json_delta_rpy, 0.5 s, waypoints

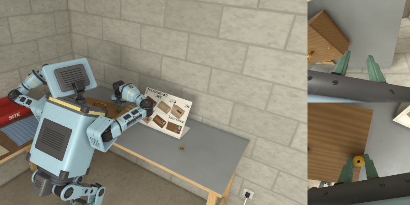R 457 -81 143, 0 1 -100, 49 -87 -1, 25. L 377 431 220, 42 -26 -87, 52 85 0, 39. Base. Camera -913 -1090 1137, 78 40 -48, 48 -87 6

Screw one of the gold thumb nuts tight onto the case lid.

{"right": {"position": {"x": 0.1, "y": -0.2, "z": -3.1}, "grip": 0.00}, "left": {"position": {"x": -0.1, "y": -0.2, "z": 0.1}}, "base": {"forward": -0.1, "left": -0.1, "turn_left": 0.0}}
